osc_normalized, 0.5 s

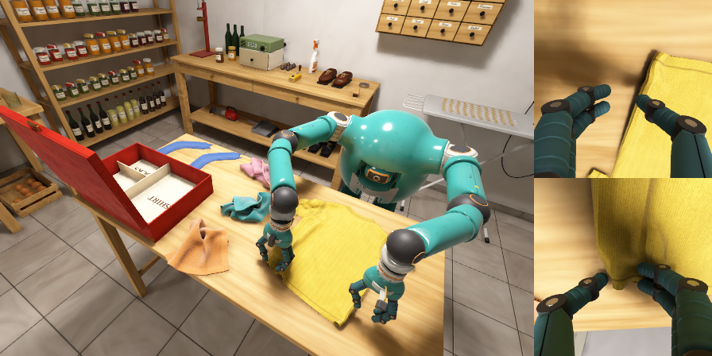R 707 -187 26, 15 1 -99, 1 100 1, 35, tips 0 -27 145, 12 25 146, -12 25 146. L 713 99 51, 14 -1 -99, -1 -100 0, 30, tips 0 25 145, 12 -22 146, -12 -24 147. Base. Camera 1116 -7 714, -68 -37 -63, -51 86 5

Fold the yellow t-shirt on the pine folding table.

[-0.016, -0.024, 0.096, 0.000, 0.000, 0.000, 0.46, 0.000, 0.000, 0.000, 0.000, 0.000, 0.000, 0.000, 0.000, 0.000, 0.000, 0.000, 0.000, 0.000, 0.000, 0.000, 0.52, 0.000, 0.000, 0.000, 0.000, 0.000, 0.000, 0.000, 0.000, 0.000, 0.000, 0.000, 0.000]
